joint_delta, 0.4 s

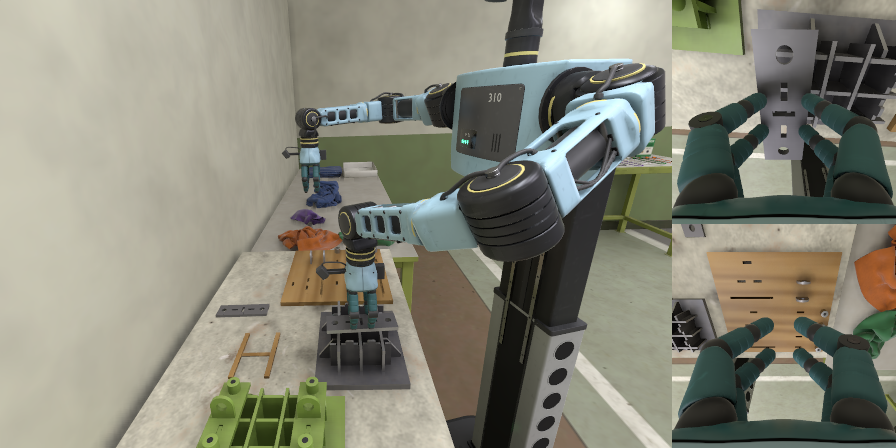R joints 65 85 -68 101 -93 87 -61, 424 -457 311, 0 0 -100, -23 -97 0, 18, tips 18 -17 131, 19 17 131, -19 17 131, -19 -17 131. L joints 68 25 -99 96 -113 75 -25, 408 53 143, 0 1 -100, -19 -98 -1, 32, tips 19 24 130, 19 -24 131, -19 -24 131, -19 24 131. Torso joints 936. Base. Camera 587 637 583, -20 -92 -35, -97 23 -3

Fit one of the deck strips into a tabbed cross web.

R500501500501501499501500t500500500i500501500m500500500r500500500 L462461478431472451463485t500477491i500536482m500536482r500464482 B500500500
